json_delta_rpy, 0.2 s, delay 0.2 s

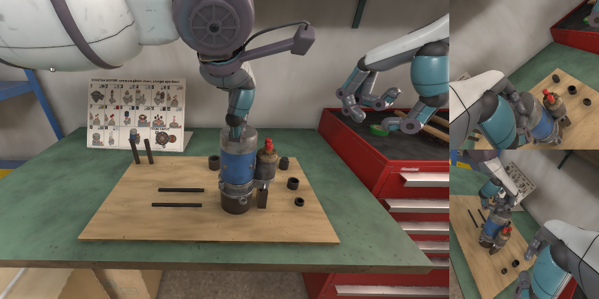R 568 -240 298, 0 0 -100, 85 53 0, 12, tips 24 36 134, 26 81 136, 9 54 93. L 630 -19 243, 0 0 -100, -99 14 0, 0, tips 24 -45 133, 27 -70 136, 8 -54 93. Base. Camera 256 2 436, 86 2 -52, 2 -100 0

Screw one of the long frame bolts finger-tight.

{"left": {"position": {"x": 0.6, "y": -0.7, "z": -0.3}, "rotation": {"roll": 0.1, "pitch": -0.1, "yaw": -17.1}, "thumb": {"thumb_x": 1.0, "thumb_y": -5.4, "thumb_z": -2.1}, "index": {"index_x": 0.6, "index_y": 2.1, "index_z": -3.2}, "middle": {"middle_x": 0.3, "middle_y": 0.7, "middle_z": -3.0}}}
